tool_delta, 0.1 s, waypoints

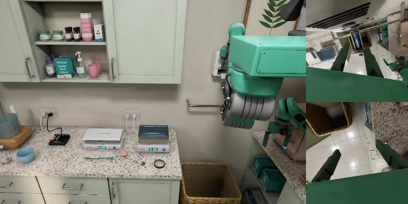R 693 688 871, 0 100 0, 100 0 -2, 104. L 458 341 1169, 0 97 24, 85 13 -52, 41. Base. Camera 1668, 0 44 90, 100 0 0

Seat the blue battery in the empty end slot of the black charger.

R499499501 L504497505499499480494 B500500500
